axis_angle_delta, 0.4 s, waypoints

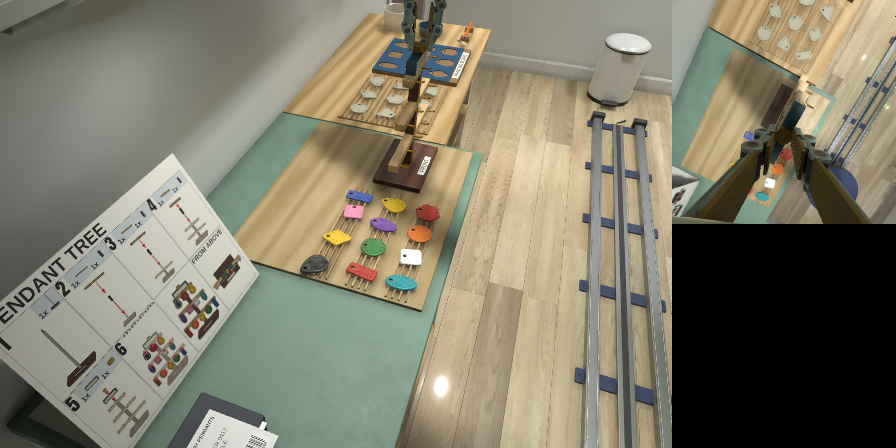R 914 -349 1202, 0 0 -100, -85 -53 0, 26. Base. Camera 479 644 1656, 40 -61 -68, -84 -55 0

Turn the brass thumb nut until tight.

position: 0.1 0.1 0.1; rotation: 0.00 0.01 -1.00 4.2; gripper: 1.6
base: 0.0 0.0 0.0
